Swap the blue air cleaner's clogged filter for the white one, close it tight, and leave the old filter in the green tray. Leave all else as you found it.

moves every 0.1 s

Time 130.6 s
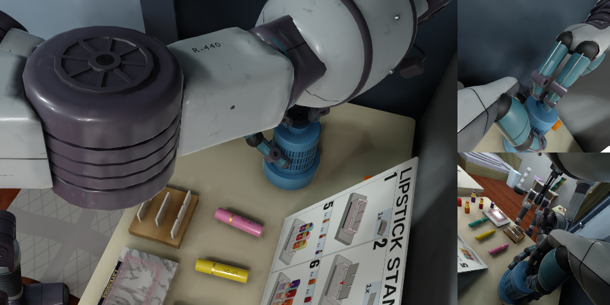C555 R529653380500600500400500505023t521533654i534577655m509577655e475576314 L527675381574553459452500413073t522490653i534397655m509396654e379668440

R500501500500504500500t501510497i499496498m500496498
R501501500500514500500t502516496i499495498m499495497
R500501500500527500500t502517496i499494498e501501471
R500500499500542500500i499493498m499494498
R500500498501553500500e497502433
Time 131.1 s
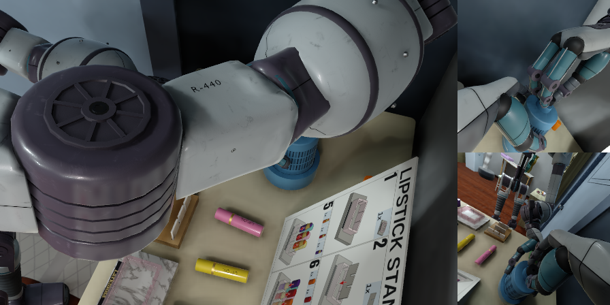C555 R529654381501600498408501539020t521536653i534576655m509577654e476577303 L527675381574553459451500413073t522490653i534397655m509396654e379668440

R500500498502558500500t501515496
R499500498502558500500e490496424
R499500499502555500500
R499500499502551500500e489480445
R499499499503543499500e491472460
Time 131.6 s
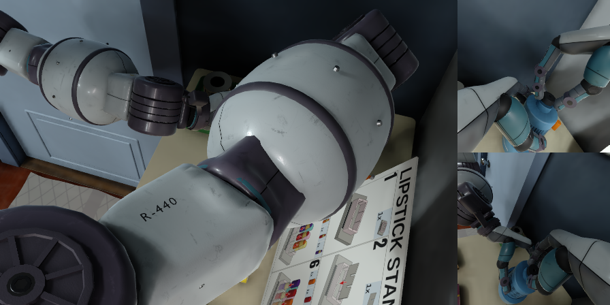C555 R529654380500600498488502599020t520536653i534576655m508577655e471573271 L527675381574553459451500413073t522490653i534397655m509396654e379668440

R499499499502535499500
R499500500502530500500
R499500500501528500500e499465493
R498500500501526499500
R498500500500524499500
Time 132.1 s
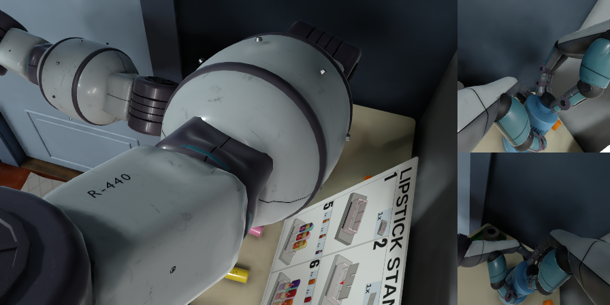C555 R529654380500600500538500592020t520536653i534576655m508577655e470556265 L527675381574553459451500413074t522490653i534397655m509396654e379668440

R498500500500523500500e501470507
R498500500500522500500e500487502
R499500500500522500500
R499500500500523500500
R498500501499527500500t504514497i498492498m500492497
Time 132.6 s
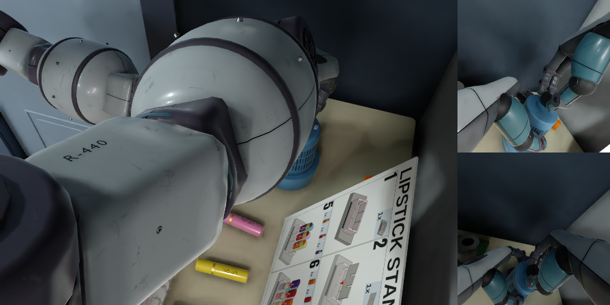C555 R528654380499600500572500570020t520537653i534577655m508578655e470550266 L527675381574553459451500413074t522490653i534397655m509396654e379668440

R499500501499532500500
R499500501499535499500e504513509
R499501501499542499500e507512521
R499501502499551499500e510511534
R499501502499558500500e512512546
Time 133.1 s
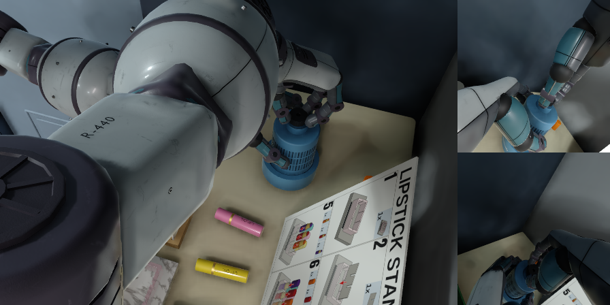C555 R528654380500600501600500502020t521537653i534577655m509578655e473556272 L527675381574553459452500413074t522490653i534397655m509396654e379668440

R499501502498559500500
R500501502498559500500e510517558
R500501502498558500500
R499501502497551500500e504518551
R499501502497540501500
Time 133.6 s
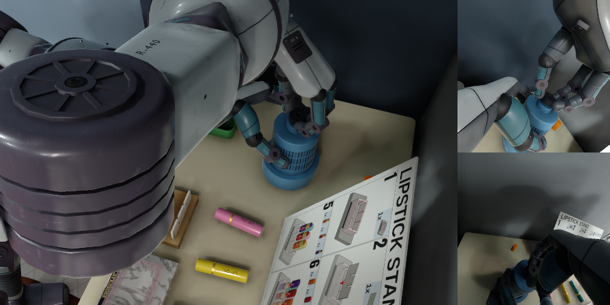C555 R528654380500600501559501419020t522537653i534577655m509577655e477565296 L527675381574553459452500413073t522490653i534397655m509396654e379669440

R499501502498524501500
hold
R499501500499502500500t501513496m500493497
hold
R500501501
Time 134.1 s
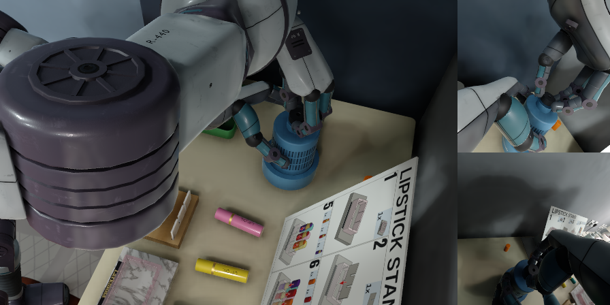C555 R528654380500600500546500411020t522537653i534577655m509577655e477568302 L527675381574553459452500413073t522490653i534397655m509396654e379669440

Rt500511497i499492498m500494498
Rt500505499i499497499m500498499
R499501501500499500500t501500500i500501500m500501500
R500501501500498500500t500499500
R500501500500497500500
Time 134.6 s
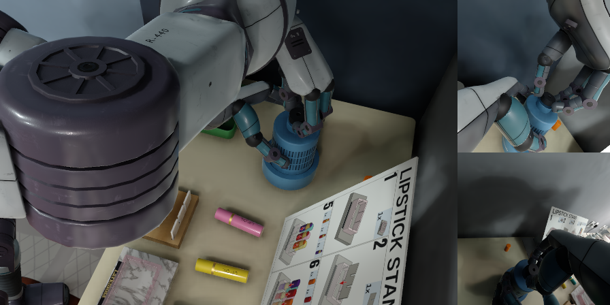C555 R528654381500600500548500412023t522535653i534579655m509579655e477568302 L527675381574553459452500413073t522490653i534397655m509396654e379669440

R500501500500489501500t500499500i499500500m500501500
R500500500500477501500t500497500i500502500m500502500e500488482
R501500500500461500500t500494500i500507499m500507500
R500500500501449500500i500508499m500508500e496479456
R500500498501443500500t500498500i500505499
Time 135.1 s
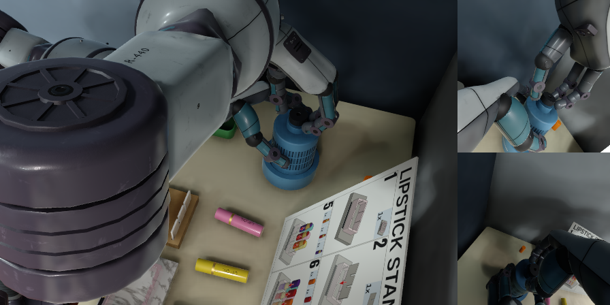C555 R528654381499600499589500455036t522530653i534587655m509586655e476562291 L527675381574553459451500413074t522490653i534397655m509396654e379668440

R500499498502442500500i500501500m500501500e491482444
R499501498502443500500i500498500
R500500499502444500500e488487453
R502498499502450500500
R502499499502459501500e492485478
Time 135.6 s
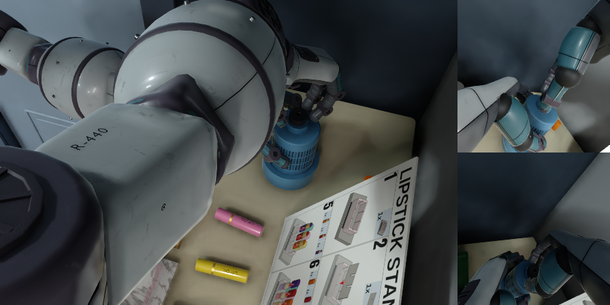C555 R528654380500600498589500546035t522530653i534586654m509586655e471554269 L527675381574553459451500413073t522490653i534397655m509396654e379668440

R501501499502465501500e496479491
R502500499502468501500
R502499499502472501500
R502500499501477501500
R503499500501479500500
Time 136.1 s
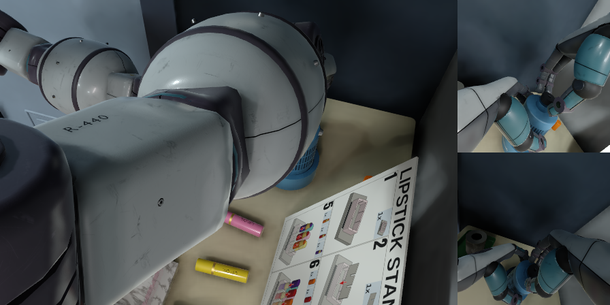C555 R528654380500600499558501581035t522530653i534586654m509586655e470546268 L527675381574553459452500413073t522490653i534397655m509396654e379668440

R502500500501480500500e499523491
R502500500501480501500e498541485
R501502499500477501500e497552486
R502501499500473501500
R502500499500471500500
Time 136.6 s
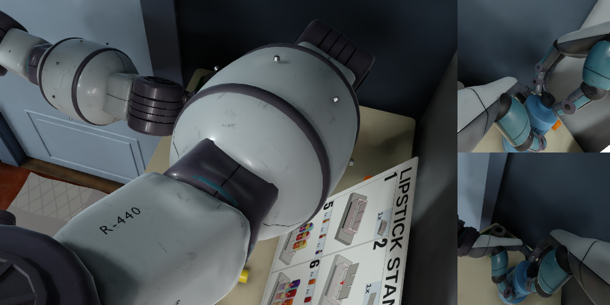C555 R529654380500600499516501599035t522530653i534585654m509586655e470564263 L527675381574553459452500413073t522490653i534397655m509396654e379669440

R501500501501469500500
R500501501500464501500e505526524
R501502500500459501500
R502501501499453501500e511514550
R501502501499447500500
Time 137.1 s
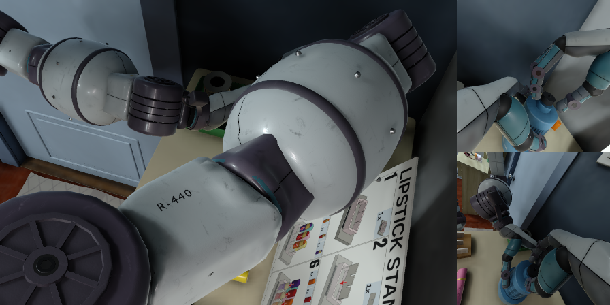C555 R529654380500600501448499585035t522530653i534585654m509586655e472577276 L527675381574553459452500412073t522490653i534397655m509396654e379669440

R501500503499443500500e511502575
R500501503498442500500
R501500502497445500500
R500501501497454500500e501493562
R500500501497468500500
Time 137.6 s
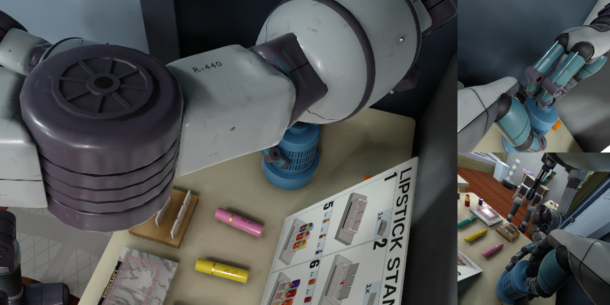C555 R529654381499600503401499511035t522530653i534585654m509586655e475577309 L527675381574553459452500413073t522490653i534397655m509396654e379668440

R501499500497484499500
hold
hold
hold
hold
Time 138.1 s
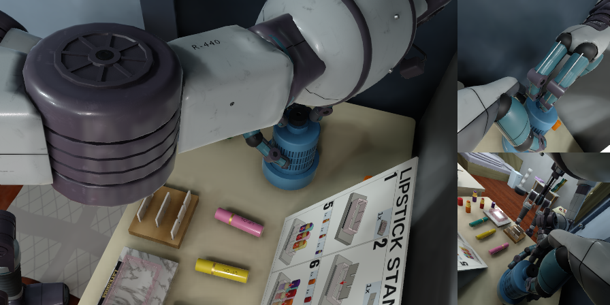C555 R529654381500600501400500503035t522530653i534585654m509586655e475576315 L527675381574553459452500413073t522490653i534397655m509396654e379668440

Rt500501500m500498500
Rt500504500i500496500m500495500
R501500500500501500500t500508500i500493500m500492500
R501500500500502500500t500510500i500490500m500490500
Rt500504500i500495500m500494500
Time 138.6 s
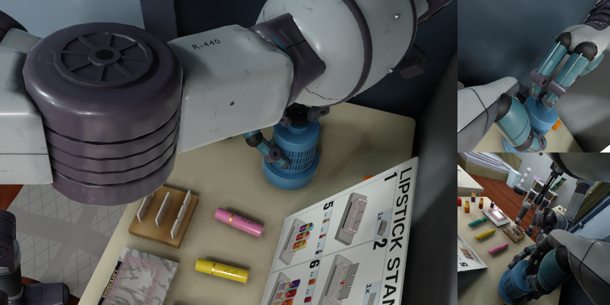C555 R529654381500600500400500504022t522536654i534579655m509578655e475576315 L527675381574553459452500413073t522490653i534397655m509396654e379668440

R500501500500503500500t500501499i499499499m500499499
R500501500500513500500t500506498i499497499m500497498
R501501499500526500500t501512497i499495499m500495498
R501501498500541500500t501515496i499493498m500494497e500503451
R500501498500552500500m500494498
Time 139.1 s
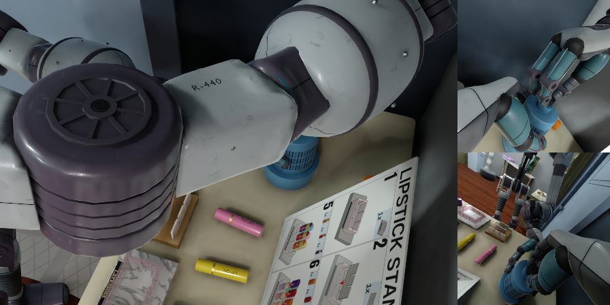C555 R529654381500600499411501546020t521537653i534579655m509577654e476577304 L527675381574553459451500413073t522490653i534397655m509396654e379668440

R500500498501557500500t502515496i499493498e494500424
R500500498502558500500
R499500499502555500500e488491431
R499500500502552500500e488482443
R499500500502544499500e491472458
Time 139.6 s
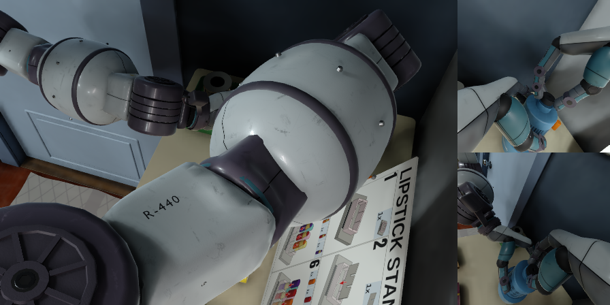C555 R529654380499600498487502599020t521537653i534578654m509576654e472573272 L527675381574553459451500413073t522490653i534397655m509396654e379669441

R498500500502536499500
R498500500502530499500e496470483
R499500501501528499500
R499500501501526499500
R498500501501524500500e502460507
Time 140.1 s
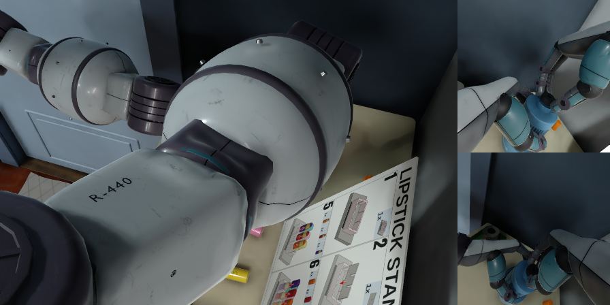C555 R529654380500600500538500593020t520537653i534578654m509577654e470557265 L527675381574553459451500413073t522490653i534397655m509396654e379668440

R498500501501522500500e502467508
R498500501500522500500t504515496e500484504
R498500501499522500500
R498500501499523500500
R499501502500527500500
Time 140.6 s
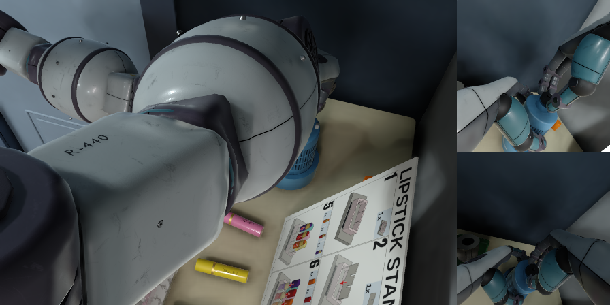C555 R529654380499600500571501570020t520537653i534578654m509577655e470549266 L527675381574553459452500413073t522490653i534397655m509396654e379668440

R499501502500531499500
R499500502499534499500e504515508
R499501502499541499500t505515496i498493498m500493497e507512520
R499501503499551500500
R499500503499557500500e512513546
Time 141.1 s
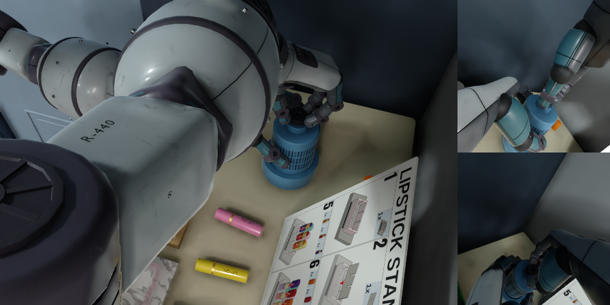C555 R528654380499600502600501504020t522537653i534579655m509577654e472557272 L527675381574553459452500413073t522490653i534397655m509396654e379668441

R500501503498559500500
R500501503497559499500e510514559
R500501503497558500500 Lt501486500m500507500
R501501503497551500500e504517552
R501501502498541500500
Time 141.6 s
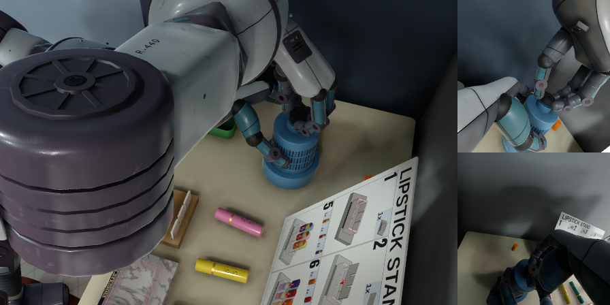C555 R528654381500600501560501420020t522537653i534579655m509576654e477565296 L527675381574553459452500412074t522490653i534397655m509396655e379668440

R501500501498526500500
R500501501
hold
hold
R500500500500500500500
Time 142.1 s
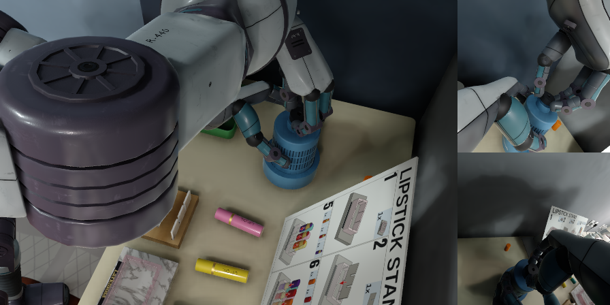C555 R528654381500600500546500411020t523537653i534579655m509576654e477568303 L527675381574553459452500412074t522490653i534396655m509396655e379668440

hold
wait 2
Rt501511498i499494499m500496499
R501501501499499500500t500504499i500498499m500499499
R501501501499498500500t500499500i500500499m500500499
R501501500500496500500i500501500m500501500
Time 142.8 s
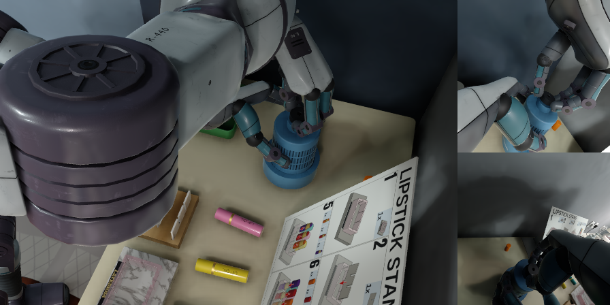C555 R528654381500600500548499412023t522536653i534580654m509578654e477568303 L527675381574553459452500412074t522490653i534396655m509396655e379668440

R501500500500486500500t500499500
R501500500500474500500t500499500i500501500m500501500
R500500499500459500500t500497500i500503500m500503500e499482465
R500500499501448501500t500494500i500505500m500508500
R499500499501442500500t499496500m500509500e493480446
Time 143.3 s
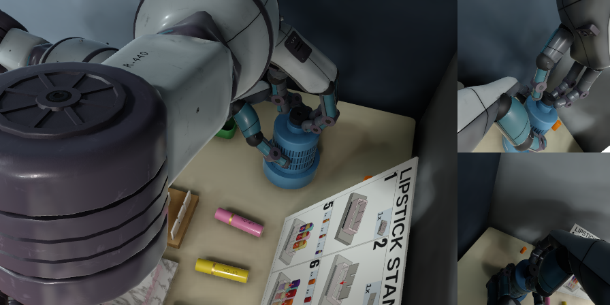C555 R529654381500600499591500458033t522531653i534585655m509584654e476562290 L527675381574553459452500413074t522490653i534396655m509396655e379669440

R499501498502442500500
R499500498502443500500m500501500e489486448
R500500498502445501500m500498500
R501499499502452501500e490488467
R501499499502460501500e493483481
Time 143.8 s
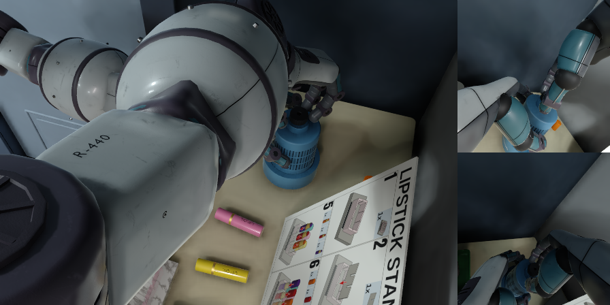C555 R528654381500600498588501548035t522530653i534586655m509586654e471555269 L527675381574553459452500413074t522490653i534396655m509396655e379669440

R501499499502465501500e496476493
R501500499502469501500
R502499499502474500500e500483503
R502500499501478501500
R502500499501479501500e500508497
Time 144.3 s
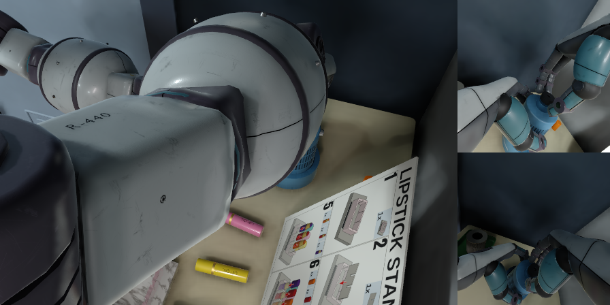C555 R528654380500600499554501584035t522530653i534586655m509585654e471545268 L527675381574553459452500413074t522490653i534396655m509396655e379669440

R502500500501479501500e498530488
R502501499501479501500e497545484
R502501499500477501500e497551488
R501501499500473500500
R501501500501470500500
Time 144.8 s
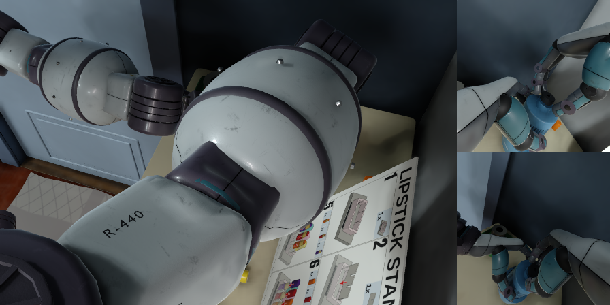C555 R528654380501600499514501599035t522530653i534586655m509585654e470565263 L527675381574553459452500412074t522490653i534396655m509396655e379669440

R501500500501469500500e502528515
R500501500500464501500
R501500500499458501500
R500502501499451501500e512515553
R501502502499446500500
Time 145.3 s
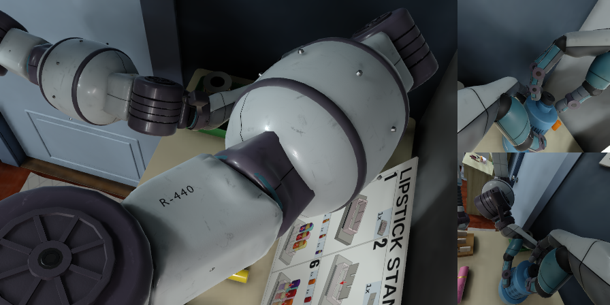C555 R529654380500600501444499583035t522530653i534586655m509585654e472578277 L527675381574553459452500412074t522490653i534396655m509395655e379668440

R501500503499443500500e511500575
R500501502498441500500
R500499502497446500500
R499501501497457500500e500493558
R500500501497472499500
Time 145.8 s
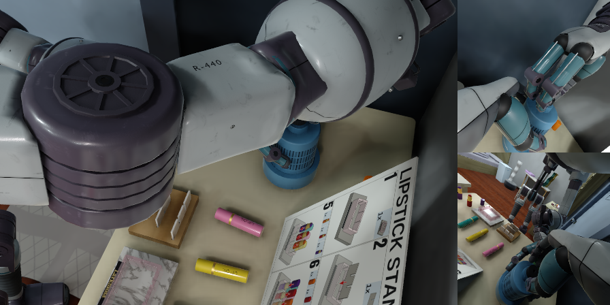C555 R528654381499600503400499509035t522530653i534586655m509585654e475578310 L527675381574553459452500413074t522490653i534396655m509396655e379668440

R502499499497486499500
R501500499
hold
hold
Rt500503500i500496500m500497500
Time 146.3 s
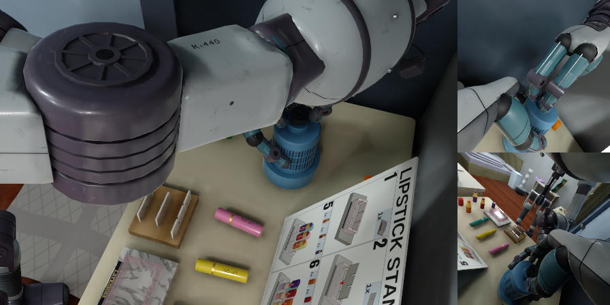C555 R529654381500600500400500502035t522530653i534586655m509585654e475576315 L527675381574553459452500413074t522490653i534396655m509396655e379668440

R500500500499501500500t500507500i500492500m500494500
R500500499500502500500t500510500i500490500m500491500
R500500499500502500500t500499500i500494500m500494500
R500501499500502500500i499494499m500495500
R500501500500503500500t501508498i499497499m500499499
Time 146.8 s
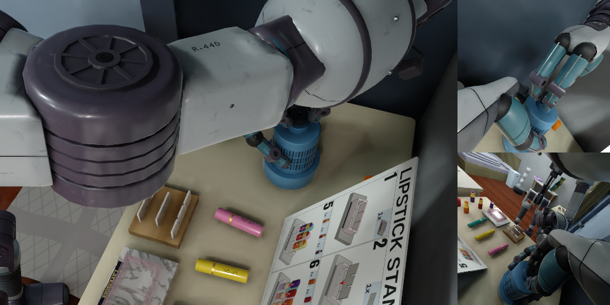C555 R529654381500600500400500505024t521532654i534576655m509577655e475576315 L527675381574553459452500413074t522490653i534396655m509396655e379668440

R501500500500513500500t502519496i499495498m500496498
R501500500500525500500t503525493i499492497m500493496
R500500499500541500500t502519495i499493498m500494498e501503450
R499500499501552500500t502520494i498491497m499493497
R499500498501558500500t502522494i498490497m499492497e494500423
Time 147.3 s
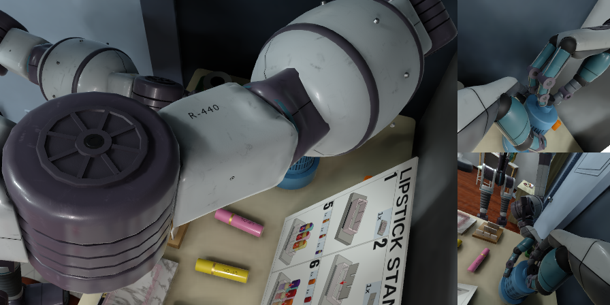C555 R529654381500600498422501563020t521536653i534576654m509577654e475578297 L527675381574553459451500413074t522490653i534396655m509396655e379669440

R499500498502558500500t502524492i498489496m499491496
R499500499502555499500e488491432
R499500499502552499500e488482443
R499499499502544500500t503524493e491472458
R499499499503536500500
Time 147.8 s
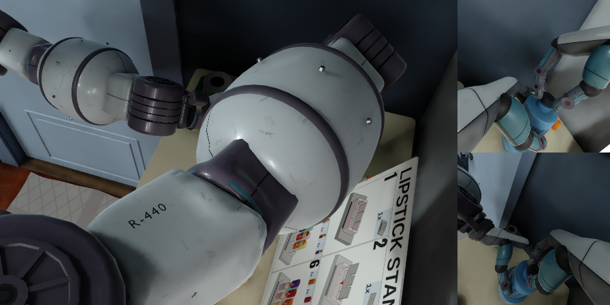C555 R529654380499600499499501600019t520537653i534576654m508577653e471570268 L527675381574553459451500413074t522490653i534396655m509396655e379668441

R499500500502530499500e497469483
R499500500501528499500
R499499500500527499500
R499499500500525500500
R498500500500522500500
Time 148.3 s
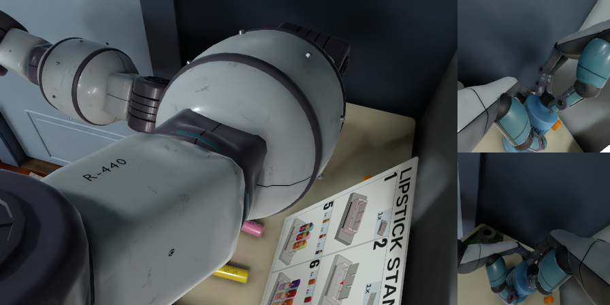C555 R529654380499600499545501589019t520537653i534576654m508578654e470553265 L527675381574553459451500413074t522490654i534397655m509396655e379669440

R498500500500521500500e500486502
R498500500500522500500
R499500500500523500500
R499500501500527499500
R499500501499532499500
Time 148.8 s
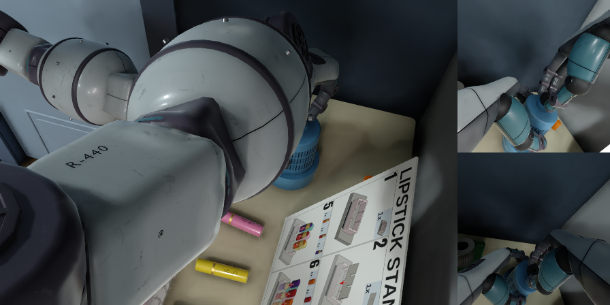C555 R528654380499600500578500562019t520538653i534576654m508578654e470551266 L527675381574553459451500413074t522490654i534397655m509396655e379669440

R499500501499535499500e503514509
R499500502499542500500t505522493i498488496m500488496
R499500502499550500500e510512533
R499501502499557500500e512512545
R499501502498559499500
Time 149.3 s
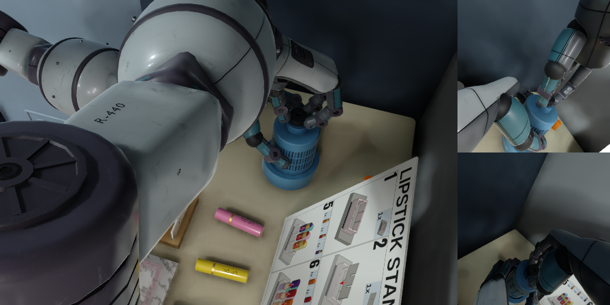C555 R528654380499600502599501484019t519538653i535576654m509579654e474559276 L527675381574553459451500413074t522490653i534397655m509396655e379669440

R500501502498559500500e509516557
R500501501498559500500
R499501500498552501500t509522493e504518550
R498502500498542501500
R498502500498527501500t511522493i497491497m499485494
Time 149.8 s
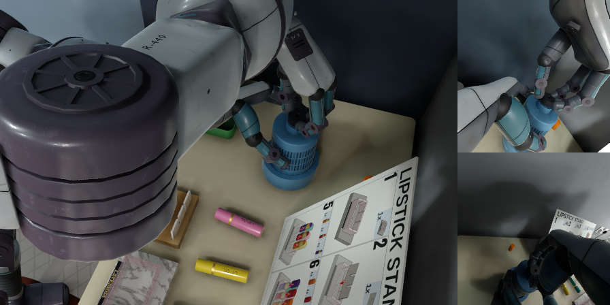C555 R529654381501600501552501414018t516538652i535573654m509581655e477567300 L527675381574553458451500413074t521491653i534398655m510396655e379668441

R500500499500490500500m499487495e500496491 L500500500500500500500
Rt513522494m499486495
Rm499484494
hold
hold
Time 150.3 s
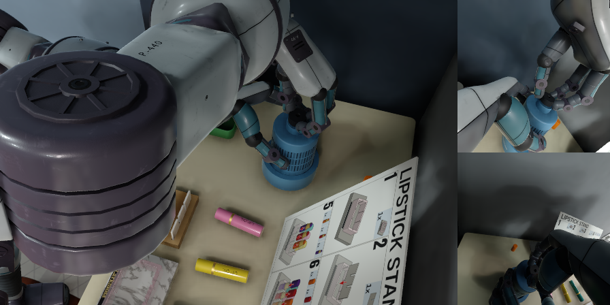C555 R529654381500600501563501423018t520538653i534574654m508579654e477566297 L527675380574553458450500413074t521490653i534397655m509396655e379668441

hold
Rt507520494i498491497m500487495 Lt502486500i499506500
R499500500500500500500t503509498i499496499m500494498 L500500500500498500500t501494500i500503500m500503500
R500500500500499500500t500499500i500501500m499500500 L500500500500497500500t500501500i501500500m501500500
Rm500501500 Li500499500m500499500
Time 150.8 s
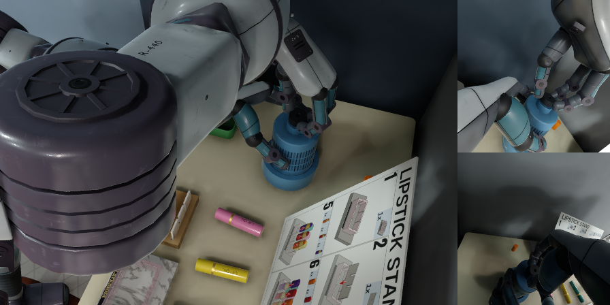C555 R529654381500600501564501424021t519536653i535575654m508581655e477566297 L527675381574553459452500412076t521492653i535396655m510395655e379669440

R499500500500499500500 L500500499500498500500
R499500500500499500500t501500500i500501500m500501500 L500500499500498500500t501500500i499499500m500499500
R500500500500499500500t501499500i500502500m500501500 L500500499500498500500t500501500i500498500m500498500
R500499500500499500500t501494500i499507500m500505500 L499500500500498500500t500505500i500493500m500494500
R500493499t501490500i500513500m501510500 L493496503t500509500i500490500m500490500
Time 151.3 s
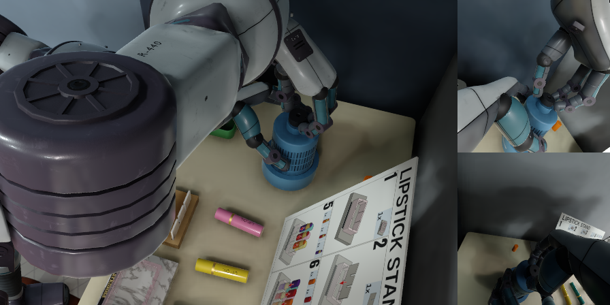C555 R529654381500600501566501425030t520533653i534581654m508585655e477566297 L527675381575553461454500411085t521496653i534391655m510390655e379669438

R500486499t501490500i499514500m501511500 L486491506t500511500i500488500m499489499
R502477496t501490500i499511500m501510500 L476485508i500491500m499491499e484501513
R503473493501500499500t500490500i499509500m500510500 L469482506t500503500e480501514
R504474488503500495500t500489500i500510500m500510500 L463480499m500498500e478503510
R504480484504500490500t500491500i500508500 L462481493e477504504
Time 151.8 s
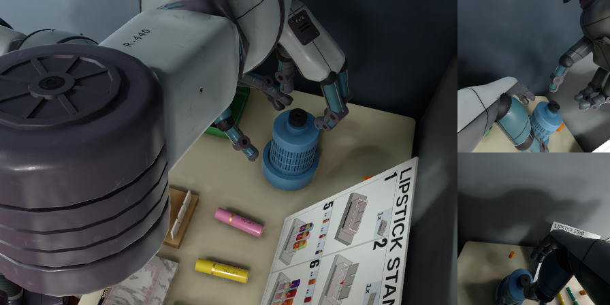C555 R530642377505600504566500425065t521516653i534600655m509602655e476560291 L513666383576553461455500411105t521505653i534380655m509380655e371670443

R504485481505500488500 L467483499i499500500e480502508
R506484479506500487500m500500499 L477483512e484498515
R506488481505500489500 L486487521e489496520
R506490483504500490500 L493491522e493495519
R506491486504500492500 L498493519
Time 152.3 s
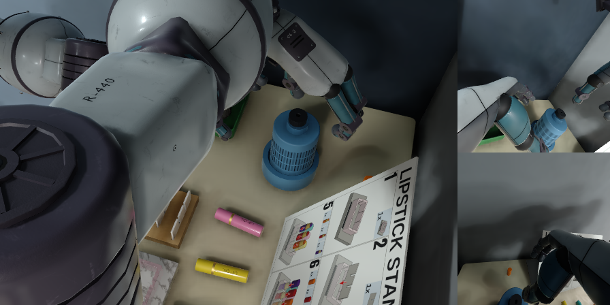C555 R534635368525596512565492425070t521512653i533603655m509603654e474557277 L504659390576553461455500411105t521505653i533380655m509380655e364669450

R505492488503500493500m500500501 L500495514
R503495490502500495500
R502497493502500497500e498496492 L500499502
R501497496501500498500
R500499499
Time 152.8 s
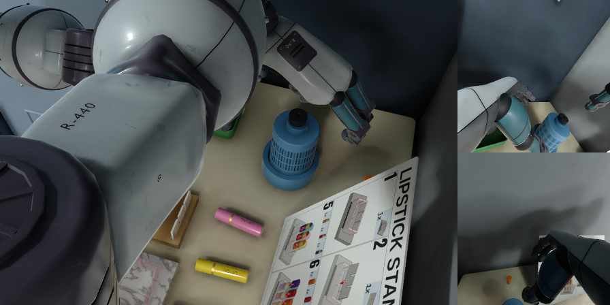C555 R535633364532594515565490424070t521512653i533603655m509603655e472555271 L504658392576553461455500411105t521505653i533380655m509380655e363669453

hold
hold
hold
hold
hold
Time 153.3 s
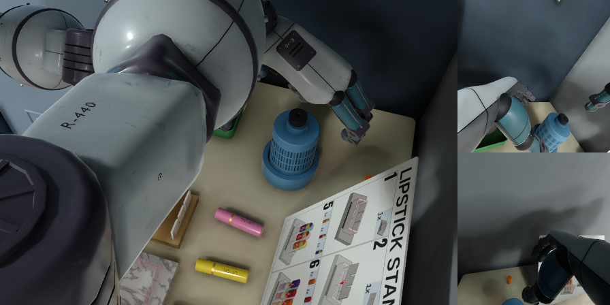C555 R535633365532594515565490424070t521512653i533603655m509603655e472555271 L504658392576553461455500411105t521505653i533380655m509380655e363669453

hold
hold
hold
hold
